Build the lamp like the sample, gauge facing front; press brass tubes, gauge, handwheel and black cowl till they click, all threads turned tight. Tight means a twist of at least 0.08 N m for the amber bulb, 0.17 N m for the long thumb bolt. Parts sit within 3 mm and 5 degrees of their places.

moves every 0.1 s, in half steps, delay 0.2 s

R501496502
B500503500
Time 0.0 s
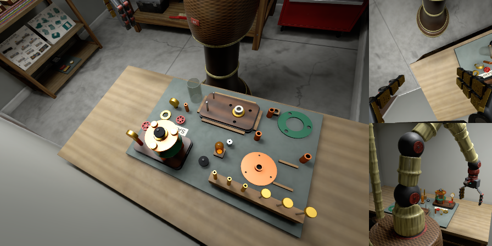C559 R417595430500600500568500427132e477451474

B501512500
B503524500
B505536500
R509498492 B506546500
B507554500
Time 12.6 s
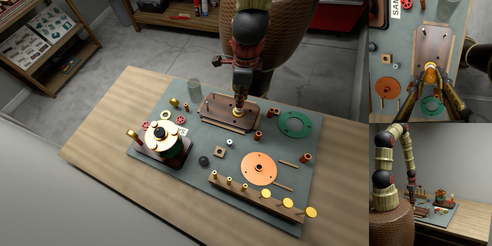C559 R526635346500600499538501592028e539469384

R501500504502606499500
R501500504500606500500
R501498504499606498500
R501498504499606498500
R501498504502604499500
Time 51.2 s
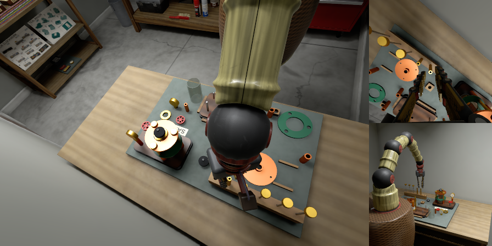C559 R509625276500600500402500478026e533492357

R498522504
R499530506
R500526503
R500520503
R501514504
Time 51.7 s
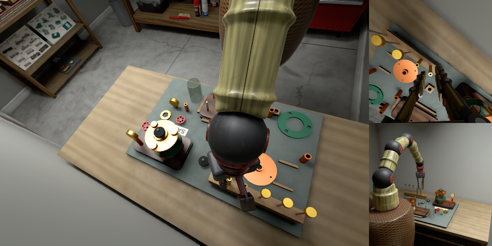C559 R509630276500600500402500478026e533495356

R501506504
hold
hold
hold
R500496503500500500474
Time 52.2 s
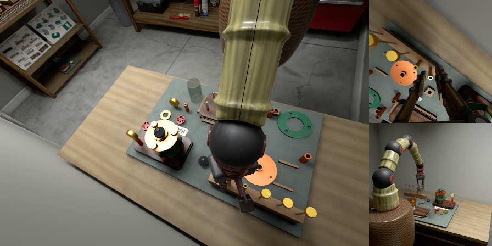C559 R509634276500600500402500478026e533497355

hold
hold
hold
hold
hold
hold
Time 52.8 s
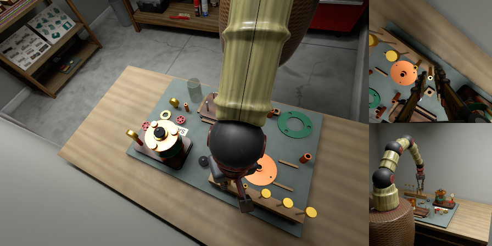C559 R509634276500600500402500478017e532498355

hold
hold
hold
R501480504
R501454504
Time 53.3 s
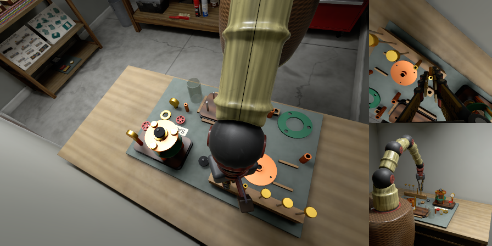C559 R509634276500600500402500478009e532498355

R501424504
R499404506
R504398515
R514402533
R526422554
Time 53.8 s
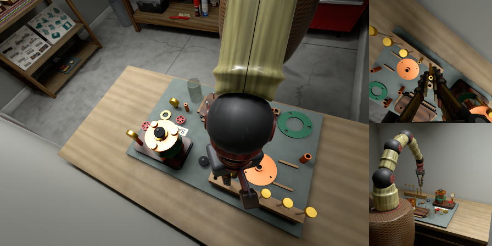C559 R509618277500600499402500478009e534488359

R537452576
R543480592
R544496596
R545502595
R546504597
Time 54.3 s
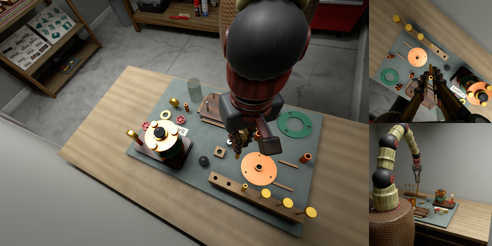C559 R518605294499600499402499478009e539470372

R544504596
R545504598
R545504598501500502500
R544502596501500504500
R544506596499500506500
